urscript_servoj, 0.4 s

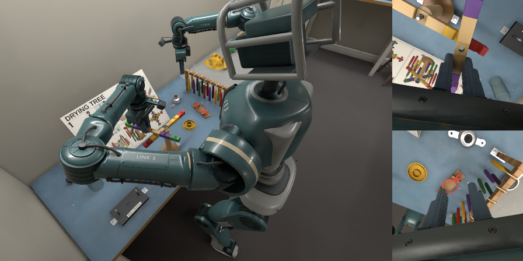R joints 112 45 -108 91 -74 87 7, 502 -242 249, 1 0 -100, 59 -81 0, 32. L joints 112 38 -105 110 106 -83 78, 415 136 230, -1 1 -100, -17 99 1, 15. Torso joints 406. Base. Camera -53 483 851, 36 -54 -76, -85 -53 -3
servoj([1.9612, 0.7827, -1.8900, 1.5850, -1.3002, 1.5252, 0.1228]) # right
rq_move(181) # right
servoj([1.9463, 0.6664, -1.8352, 1.9206, 1.8419, -1.4572, 1.3662]) # left
rq_move(221) # left
set_torso([0.406])
set_base([0.000, 0.000, 0.0000])

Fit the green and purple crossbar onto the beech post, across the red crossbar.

servoj([1.9620, 0.7829, -1.8894, 1.5847, -1.2993, 1.5261, 0.1225]) # right
servoj([1.9236, 0.4968, -1.7938, 1.8640, 1.8542, -1.4440, 1.2131]) # left
rq_move(255) # left
set_base([0.000, 0.000, 0.0001])
